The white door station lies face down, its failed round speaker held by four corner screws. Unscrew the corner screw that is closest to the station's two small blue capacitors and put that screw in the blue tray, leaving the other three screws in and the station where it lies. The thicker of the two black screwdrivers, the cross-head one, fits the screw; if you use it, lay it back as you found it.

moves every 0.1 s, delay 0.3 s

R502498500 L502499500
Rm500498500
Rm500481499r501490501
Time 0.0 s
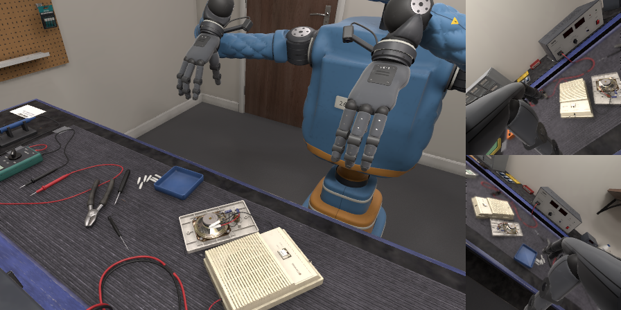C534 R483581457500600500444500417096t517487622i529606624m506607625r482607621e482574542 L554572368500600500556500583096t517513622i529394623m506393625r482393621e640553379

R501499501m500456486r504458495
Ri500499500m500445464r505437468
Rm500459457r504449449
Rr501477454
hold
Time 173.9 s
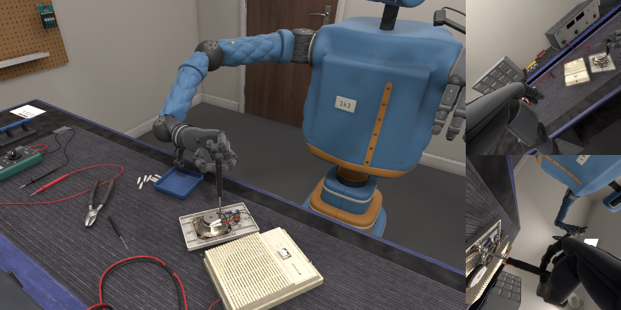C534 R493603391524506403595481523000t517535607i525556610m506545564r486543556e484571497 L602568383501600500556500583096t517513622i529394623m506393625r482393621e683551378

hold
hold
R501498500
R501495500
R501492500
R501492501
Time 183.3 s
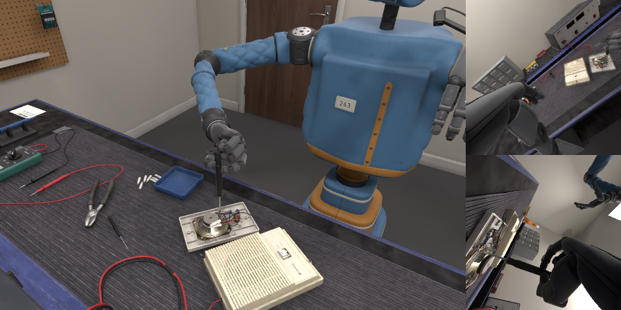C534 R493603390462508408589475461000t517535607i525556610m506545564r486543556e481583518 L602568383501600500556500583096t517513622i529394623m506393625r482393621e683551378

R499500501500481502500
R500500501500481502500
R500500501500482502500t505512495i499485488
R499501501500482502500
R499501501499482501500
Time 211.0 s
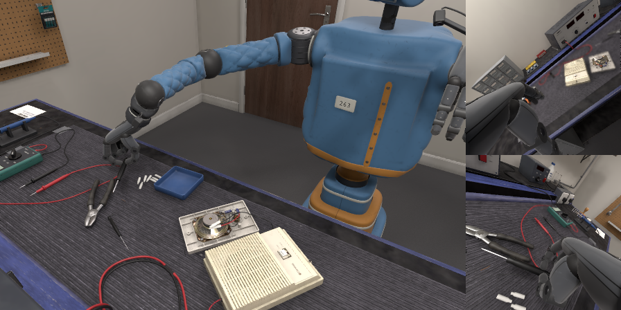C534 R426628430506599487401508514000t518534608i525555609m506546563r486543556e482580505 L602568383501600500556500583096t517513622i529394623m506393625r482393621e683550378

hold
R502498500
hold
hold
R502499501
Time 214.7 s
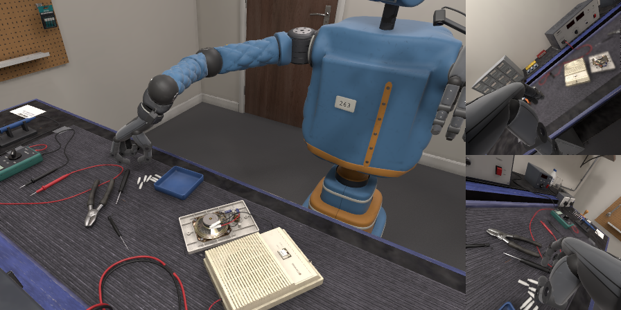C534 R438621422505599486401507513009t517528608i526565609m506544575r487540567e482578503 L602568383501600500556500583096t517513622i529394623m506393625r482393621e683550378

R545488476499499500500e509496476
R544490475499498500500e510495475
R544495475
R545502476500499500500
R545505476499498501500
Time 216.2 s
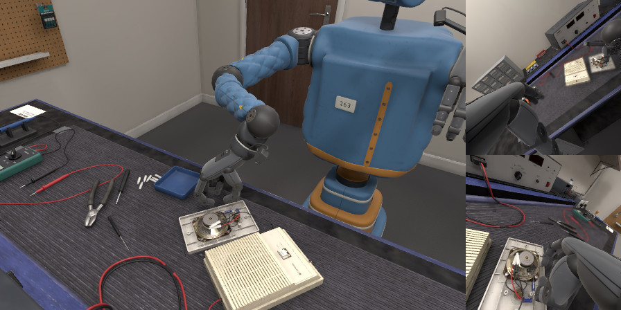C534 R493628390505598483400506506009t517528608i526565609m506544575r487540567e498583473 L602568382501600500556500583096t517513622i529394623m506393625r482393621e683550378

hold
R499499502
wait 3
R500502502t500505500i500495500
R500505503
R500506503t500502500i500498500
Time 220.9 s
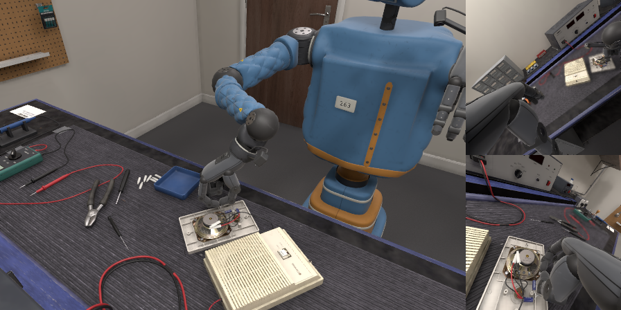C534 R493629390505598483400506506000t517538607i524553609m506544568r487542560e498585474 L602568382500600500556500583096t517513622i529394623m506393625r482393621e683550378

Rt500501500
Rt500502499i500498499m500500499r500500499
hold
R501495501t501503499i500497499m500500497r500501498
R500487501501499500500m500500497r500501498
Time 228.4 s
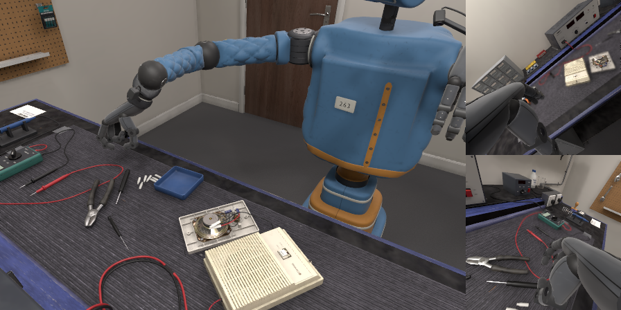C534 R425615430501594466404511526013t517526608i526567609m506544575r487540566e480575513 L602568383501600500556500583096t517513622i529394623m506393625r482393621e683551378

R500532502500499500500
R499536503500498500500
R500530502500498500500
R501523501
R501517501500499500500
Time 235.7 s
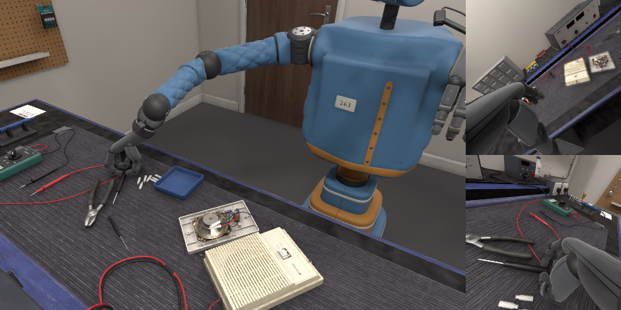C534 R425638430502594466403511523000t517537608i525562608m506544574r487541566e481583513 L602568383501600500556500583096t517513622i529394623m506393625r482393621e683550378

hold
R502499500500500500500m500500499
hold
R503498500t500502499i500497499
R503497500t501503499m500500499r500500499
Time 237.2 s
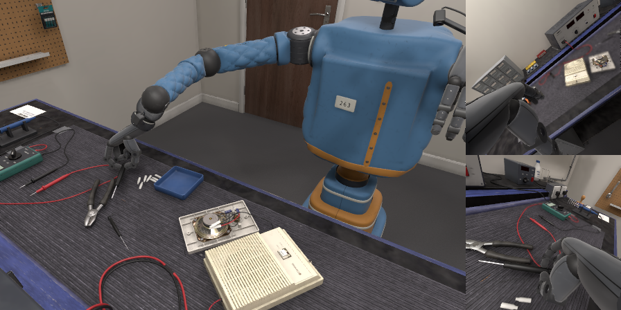C534 R425632430502594466403511523000t517537607i525560608m506544566r487541559e481581514 L602568383501600500556500583096t517513622i529394623m506393625r482393621e683550378

R501496501
R501485501
R502472500500499501500
R507463497501496504500
R512462495501492508500
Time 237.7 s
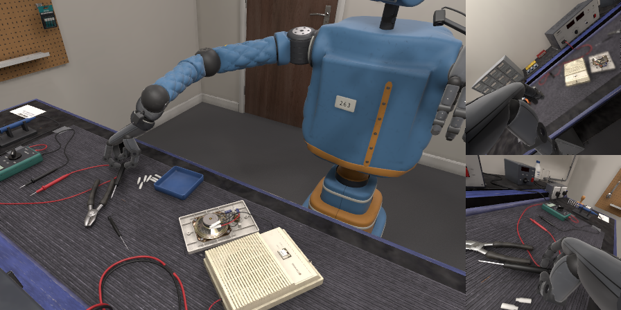C534 R425631430502594466403511523000t517537607i525560608m506545564r486543557e481581514 L602568383501600500556500583096t517513622i529394623m506393625r482393621e683550378

R516470492501489511500
R517480491501487512500e499494506
R518486490501486513500e499495506
R519487491501487513500
R519489491502487513500
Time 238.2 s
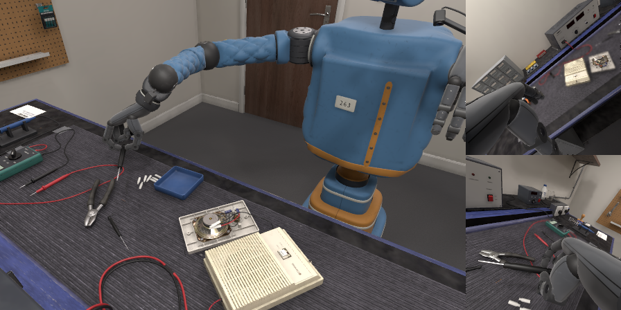C534 R430614427494594467400497510000t517537607i525560608m506545563r486543557e480577517 L602568383501600500556500583096t517513622i529394623m506393625r482393621e683550378

R519489491502487513500
R518489491501486513500
R518489490501486513500
R519490491501487513500
R519490491501487513500
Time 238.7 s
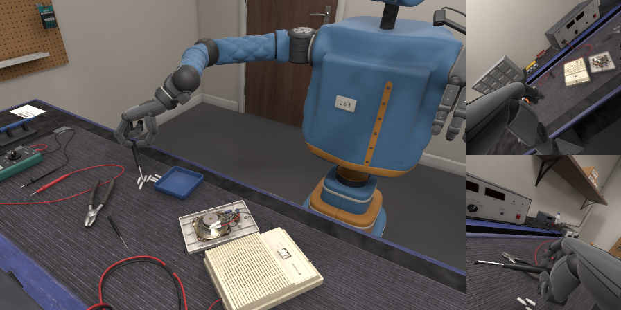C534 R439608422479592467405473484000t517537607i525560608m506545563r486543557e480575521 L602568383501600500556500583096t517513622i529394623m506393625r482393621e683550378

R518489491501486513500
R518489491501486513500
R518490491501487513500
R518490491501487513500
R518490491502487513500e500498500
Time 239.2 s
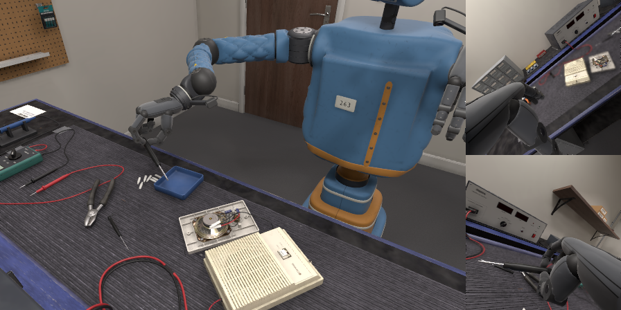C534 R447603416467587463420453462000t517537607i525560608m506545563r486543557e480576523 L602568383501600500556500583096t517513622i529394623m506393625r482393621e683550378

R518489492502486513500e500496501
R518489492501486513500e500498502
R517490492501487513500t501506497i499495498e500501500
R517491491501487513500
R518492491501486513500
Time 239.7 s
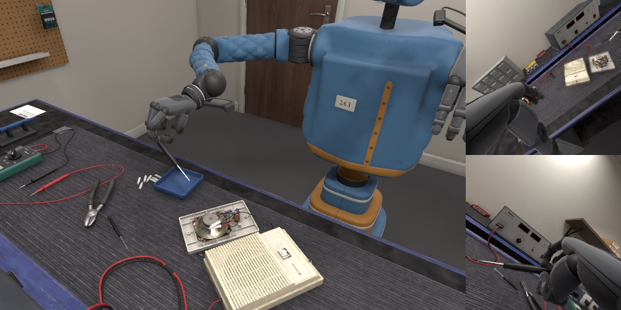C534 R457597410456578455449437441000t517537607i525560608m506545563r486543557e480575525 L602568383501600500556500583096t517513622i529394623m506393625r482393621e683550378

R518493492501486513500
R517493492501487513500
R517494491501487513500t502508497i500493497
R518495491501486513500t502506497i500495497e500498496
R517496492501486513500e500497496
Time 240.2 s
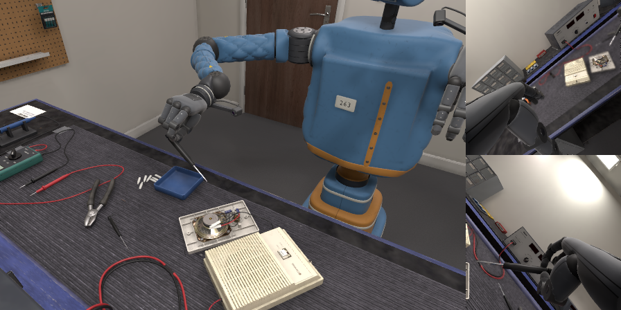C534 R465594405451568446479430431000t517537607i525560608m506545563r486543557e480575526 L602568383501600500556500583096t517513622i529394623m506393625r482393621e683550378

R517495492501486513500
R517496492501486513500t502507497i500494497
R516496492501487513500t502508496i500492496
R516497491502487513500t502509495i499491495
R517496491502487513500t502511495i499490495
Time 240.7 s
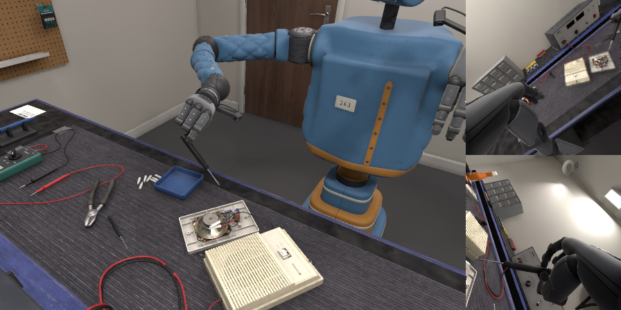C534 R475591399451556433519432429000t517538607i525560608m506545563r486543557e480574525 L602568383501600500556500583096t517513622i529394623m506393625r482393621e683550378

R517496492501486513500t502512494i499489494
R517496492501486513500t503513493
R516496492501487513500i499488493
R516495491501487513500
R516497492501486513500
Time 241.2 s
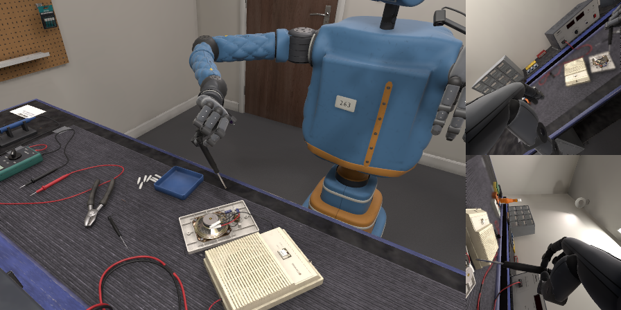C534 R484590394456546423552443436000t517538607i525560609m506545563r486543557e480574523 L602568383501600500556500583096t517513622i529394623m506393625r482393621e683550378

R515497492501485512500
R514498493501485511500
R513498493501484510500
R511501495501483508500
R510502496500483506500
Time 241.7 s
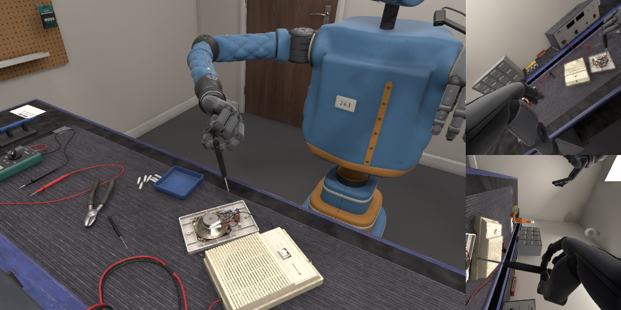C534 R492589388468539414579460453000t517538607i525560609m506545563r486543557e480572517 L602568383501600500556500583096t517513622i529394623m506393625r482393621e683550378

R507504498500482503500
R505505499500481501500
R504506499499481500500
R504506499499483500500
R502504500500489500500t502509495i499491495
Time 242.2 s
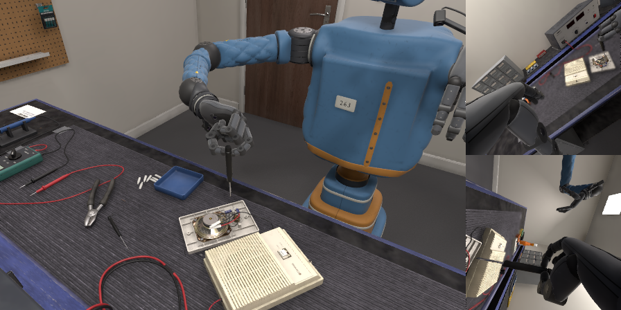C534 R498590385493537407594471482000t517538607i525560609m506545563r486543557e481575510 L602568383501600500556500583096t517513622i529394623m506393625r482393621e683550378

Rt502505497i500494497r500500499
hold
hold
R501499501 L485506495498498504500t500498501i500502501m500503500r500503500
R501500501 L468514489496495508500t500492502i499508501m500508500r501508500
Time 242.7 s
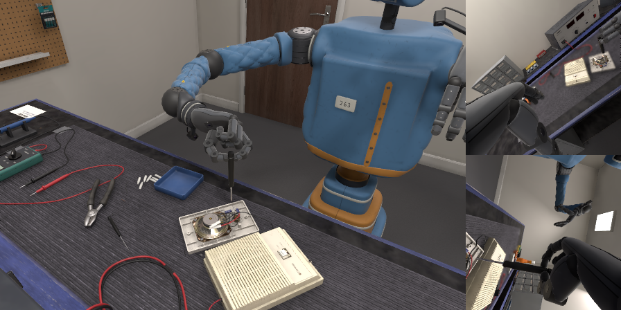C534 R499593385513536408596471502000t517538607i525560609m506545563r486543556e483579501 L602568382501600500556500583096t517513622i529394623m506393625r482393621e683550378

R500501501499500501500 L459519486494494510500t500489501i499511501m500512500r501512500
R500501501 L457519486493494511500t500489501i499511500m500512500r501512500
R501500502499500500500 L457519486493493511500t500488500i499511500m500512500r501512500
R501500502499500500500 L456520485493493511500t500488500i499512500m500512500r501512500
R501501501499500500500 L456520485493494511500t500488500i499512500m500512500r501512500e469514497
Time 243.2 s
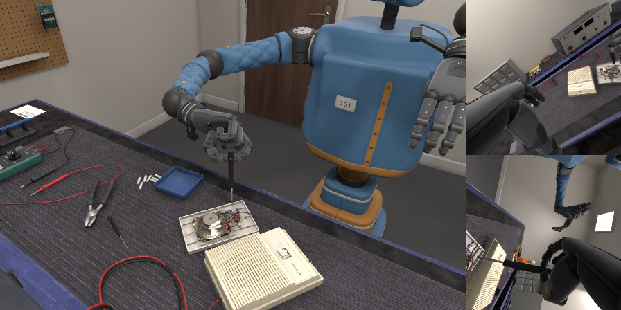C534 R499594385512536407596471502000t517538607i525560609m506545563r486543556e483579502 L587574377490599493549511586083t517503624i528404625m506403625r483403621e677553376

R501501501499500500500 L456520485493494511500t500489500i499512500m500512500r501512500e467514499
R501500501499500500500 L456520485493493511500t500490500i499512500m500512500r501512500e466517500
R501500501499500500500 L456520485494493512500t500491500i499512500m500512500r501512500e465519502
R501501501498500500500 L456520485494494512500t500491500i499505500m500507500r500505500
R501501501 L456522485493494510500t500491500i499505500m500505500r500505500
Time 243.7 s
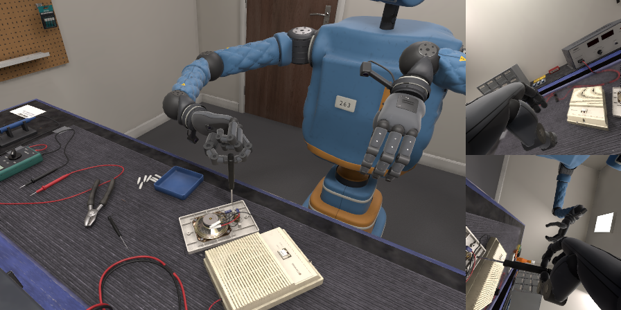C534 R499595385512534407596471502000t517538607i525560609m506545563r486543556e483581502 L562586369472594479534530589047t517486624i526422625m506422625r485422621e660561374

R501500502 L457525488494495508500t500498499i500503499r500503500
R501500502499500501500 L459528493496496507500t501489497i499510498m500506499
R501500501 L464529496t499500500i500501500m500501500e467517513
R501500501499499500500 L469528499t500490498i500504499m500502499
R501500501499499500500 L476522500499500501500t499503501i500497501m500499500
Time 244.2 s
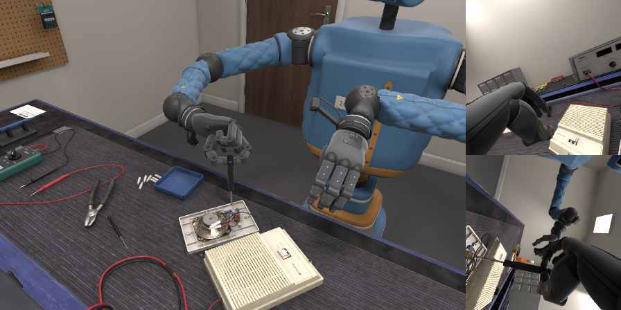C534 R499596385512532406596471503000t517538607i525560609m506545563r486543556e483582502 L540597361461586468520542588026t517475624i525432625m506432625r486432621e640571377

R501501501499500500500 L482518500t500497500i500501500m500501500
L487513500t500504502i500497501m500499501
R502500501499500500500 L491510500t500502501
L495504500
Lt500501500
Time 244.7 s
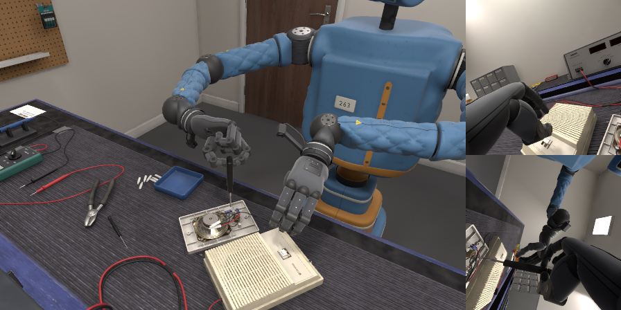C534 R499597385513530406596472504000t517538607i525560609m506545563r486543556e483583502 L522612360458584465517545588018t517470623i525436624m506435624r486433621e626579384

hold
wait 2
R501500500
R501501499
R502501499
R502501499
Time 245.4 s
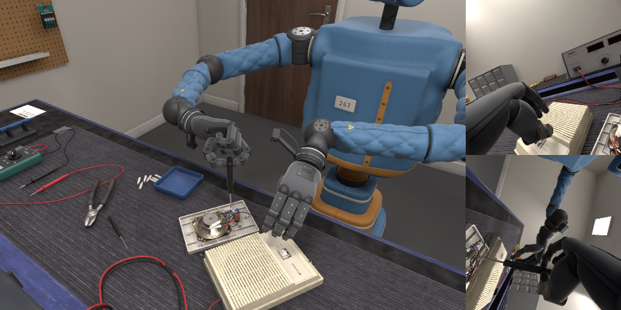C534 R499597385513529405596472504000t517538607i525560609m506545563r486543556e483584503 L520614360458584465517545588022t517473624i525434625m506434625r486433621e623581385

R501501499
R501501499
R502501500
R502502500
R502502501
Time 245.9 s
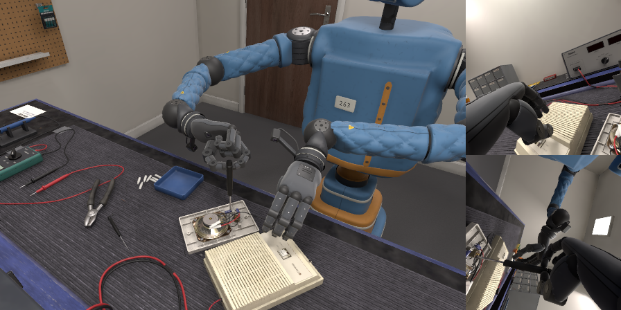C534 R499598385513530405596472504000t517538607i525560609m506545563r486543556e484585502 L520614360458584465517545588022t517473624i525434625m506434625r486433621e623581385

R502502501
R501501501
R501501500
hold
R502499501
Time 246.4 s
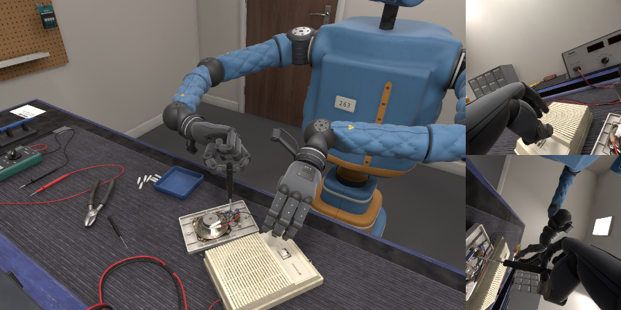C534 R499600384513529405596472504000t517538607i525560609m506545563r486543556e484586501 L520614360458584465517545588022t517473624i525434625m506434625r486433621e623581385

hold
hold
hold
R501500500
hold
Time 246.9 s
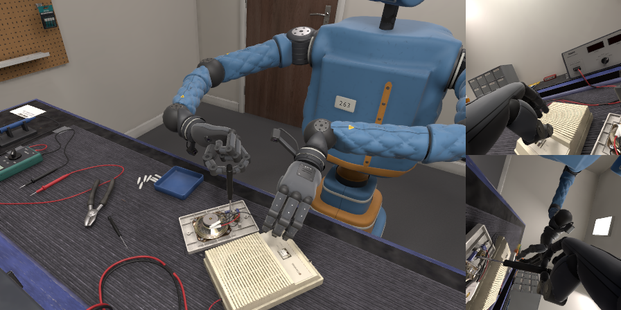C534 R499601384513529405596472504000t517538607i525560609m506545563r486543556e484586501 L520614360458584465517545588022t517473624i525434625m506434625r486433621e623581385

R502500501
hold
R501499501
R501499501
R502500501
R502500500
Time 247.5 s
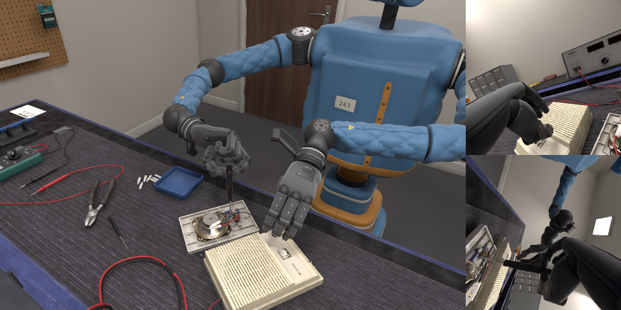C534 R499602384513530405596472504000t517538607i525560609m506545563r486543556e484586501 L520614360458584465517545588022t517473624i525434625m506434625r486433621e623581385

hold
R501499500
R500499500
R500498500
R500498500
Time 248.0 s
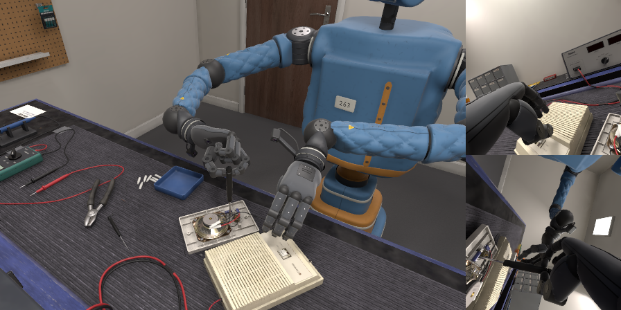C534 R498603384513529405596472504000t517538607i525560609m506545563r486543556e484587501 L520614360458584465517545588022t517473624i525434625m506434625r486433621e623581385

R500498500
R500498500
hold
hold
hold
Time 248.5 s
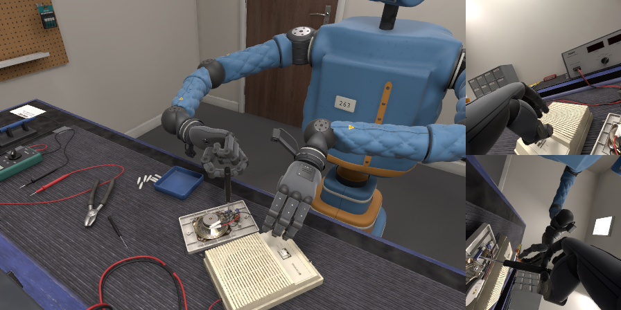C534 R498603384513530405596472504000t517538607i525560609m506545563r486543556e484587501 L520614360458584465517545588022t517473624i525434625m506434625r486433621e623581385

hold
R501499501
R500499501
R500498501
R500498501
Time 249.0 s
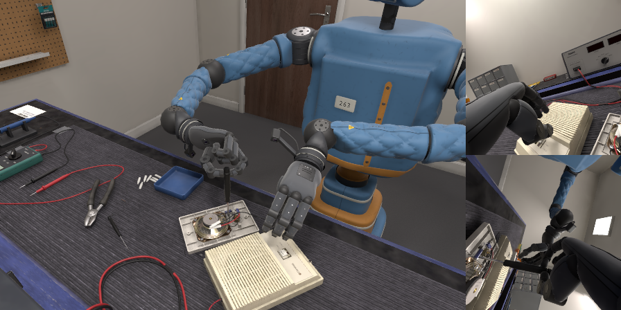C534 R497603384513529405596472504000t517538607i525560609m506545563r486543556e485587500 L520614360458584465517545588022t517473624i525434625m506434625r486433621e623581385

hold
R501498501
R501498501
hold
hold
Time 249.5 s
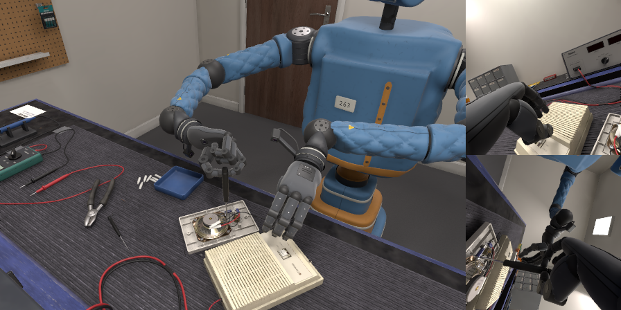C534 R496603384513529405596472504000t517538607i525560609m506545563r486543556e485587500 L520614360458584465517545588022t517473624i525434625m506434625r486433621e623581385

hold
hold
hold
hold
R501499501
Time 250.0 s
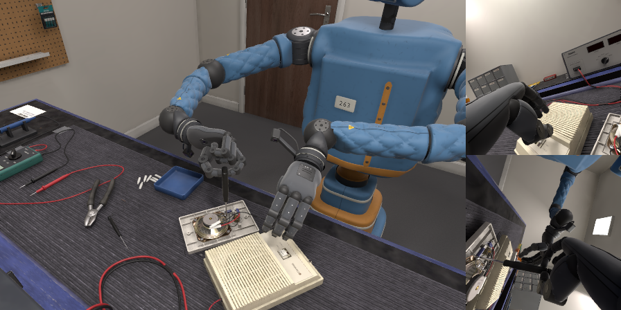C534 R496603384513529405596472504000t517538607i525560609m506545563r486543556e485587500 L520614360458584465517545588022t517473624i525434625m506434625r486433621e623581385

R500499501
R500498501
R500498501
hold
hold
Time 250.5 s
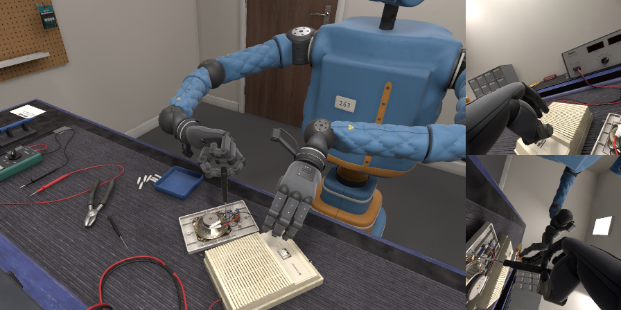C534 R496603384513529405596472504000t517538607i525560609m506545563r486543556e485587500 L520614360458584465517545588022t517473624i525434625m506434625r486433621e623581385

hold
hold
hold
hold
R501498501
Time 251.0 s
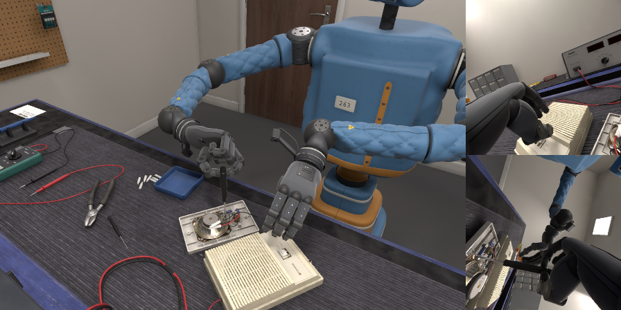C534 R495603384513529405596472504000t517538607i525560609m506545563r486543556e485587500 L520614360458584465517545588022t517473624i525434625m506434625r486433621e623581385

R501498502
hold
hold
R502498501
hold
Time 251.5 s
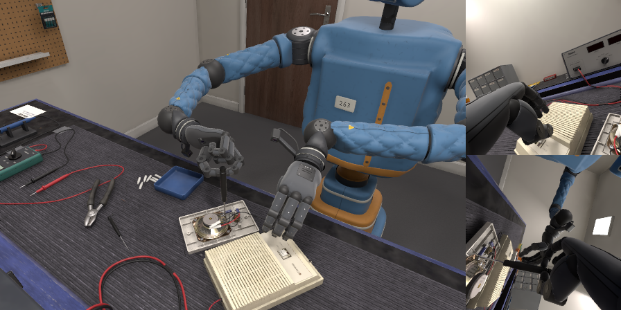C534 R495603385513530405596472504000t517538607i525560609m506545563r486543556e484587501 L520614360458584465517545588022t517473624i525434625m506434625r486433621e623581385

R501498502
hold
hold
hold
hold
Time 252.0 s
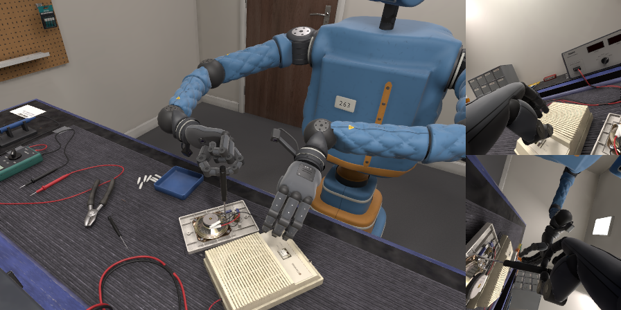C534 R495603385513529405596472504000t517538607i525560609m506545563r486543556e484587501 L520614360458584465517545588022t517473624i525434625m506434625r486433621e623581385

R502498500
R503498499
R503498499
R503499499
hold
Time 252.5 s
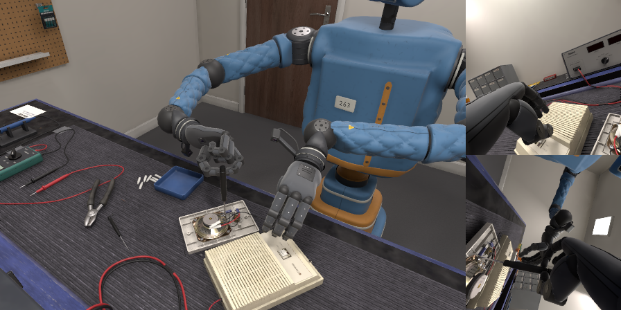C534 R495603385513529405596472504000t517538607i525560609m506545563r486543556e484587501 L520614360458584465517545588022t517473624i525434625m506434625r486433621e623581385

R503498500
hold
R504498500
hold
hold
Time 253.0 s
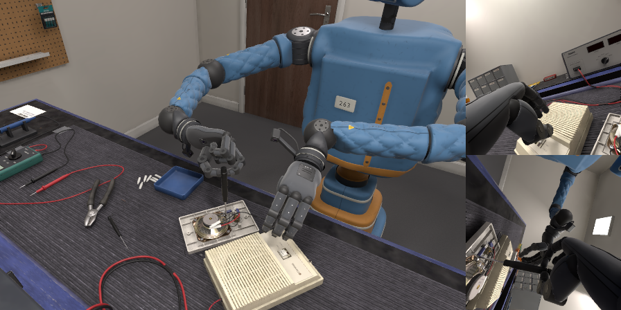C534 R496603384513530405596472504000t517538607i525560609m506545563r486543556e484587501 L520614360458584465517545588022t517473624i525434625m506434625r486433621e623581385

hold
R502497500
hold
R502497499
R502497499
R502497499
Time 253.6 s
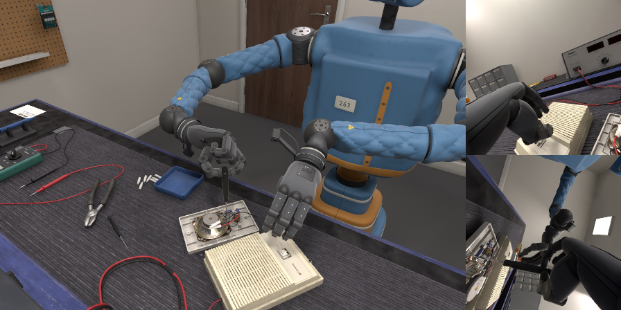C534 R496602384513529405596472504000t517538607i525560609m506545563r486543556e485587500 L520614360458584465517545588022t517473624i525434625m506434625r486433621e623581385

R501497499
R500497499
R500497499
R500497500
R500497500
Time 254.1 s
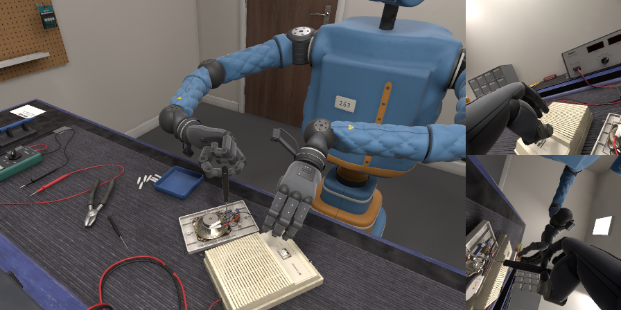C534 R496602383513529405596472504000t517538607i525560609m506545563r486543556e485586500 L520614360458584465517545588022t517473624i525434625m506434625r486433621e623581385

R500498500
R501499500
hold
R501499501
hold
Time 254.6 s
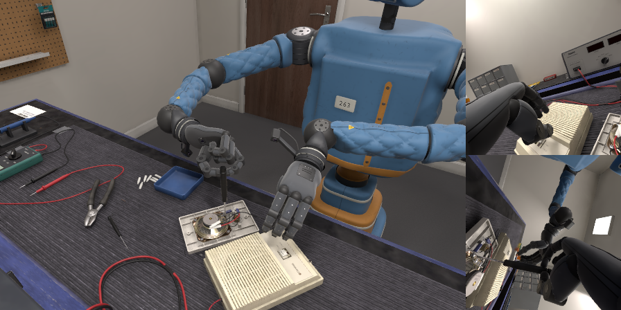C534 R495601383513529405596472504000t517538607i525560609m506545563r486543556e485586499 L520614360458584465517545588022t517473624i525434625m506434625r486433621e623581385

hold
R502499501
hold
R502500501
hold
R502499501
R502498502
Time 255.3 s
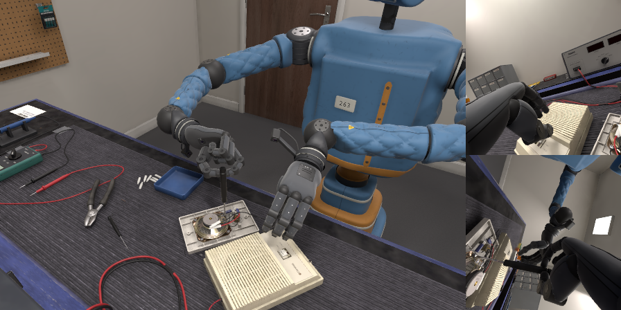C534 R495602383513529405596472504000t517538607i525560609m506545563r486543556e485586499 L520614360458584465517545588022t517473624i525434625m506434625r486433621e623581385

hold
R501498502
hold
R501499502
hold
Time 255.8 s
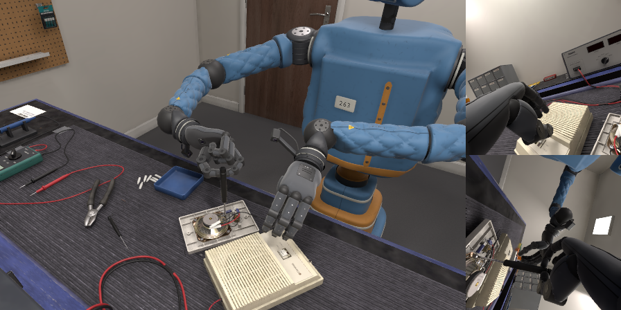C534 R495602383513529405596472504000t517538607i525560609m506545563r486543556e485586499 L520614360458584465517545588022t517473624i525434625m506434625r486433621e623581385

R501498502
hold
hold
hold
hold
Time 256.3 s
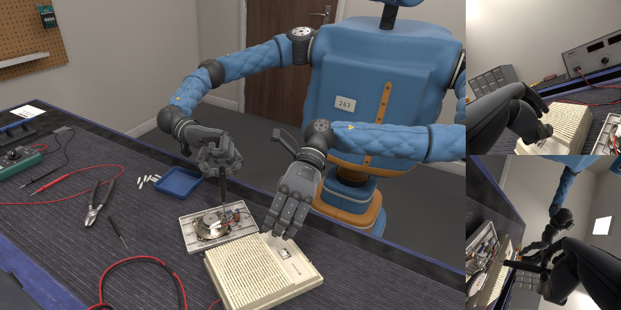C534 R495602384513530405596472504000t517538607i525560609m506545563r486543556e485586500 L520614360458584465517545588022t517473624i525434625m506434625r486433621e623581385

hold
R502499501
R502499502
hold
R501498502
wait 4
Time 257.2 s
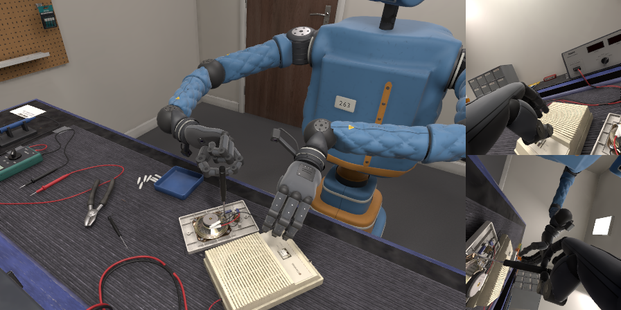C534 R495602384513529405596472504000t517538607i525560609m506545563r486543556e485586500 L520614360458584465517545588022t517473624i525434625m506434625r486433621e623581385

R501498502
hold
hold
R501498502
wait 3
R502497501
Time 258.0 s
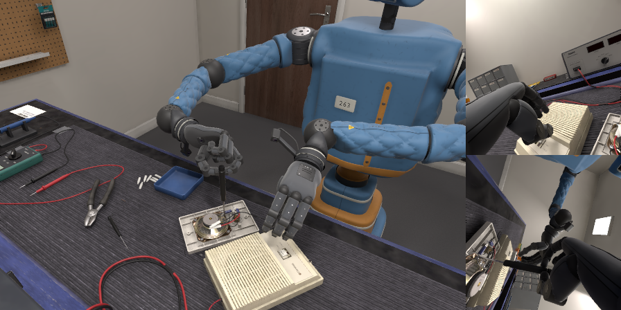C534 R494602385513529405596472504000t517538607i525560609m506545563r486543556e484586501 L520614360458584465517545588022t517473624i525434625m506434625r486433621e623581385

hold
R501497501
hold
hold
R502498501
hold
